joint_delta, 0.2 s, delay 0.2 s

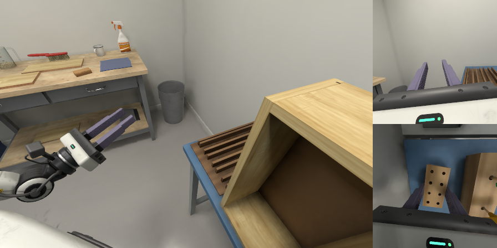R joints 23 86 -31 39 -86 82 -83, 258 -788 34, 0 0 -100, -56 83 0, 60. L joints 61 102 -112 132 -100 -54 161, 420 323 213, 92 -35 18, -36 -93 0, 44. Torso joints 397. Base. Camera 149 27 504, 70 24 -68, 33 -94 0

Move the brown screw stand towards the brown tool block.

R500493500495497497499524 L500499500500501500499500 B500500500
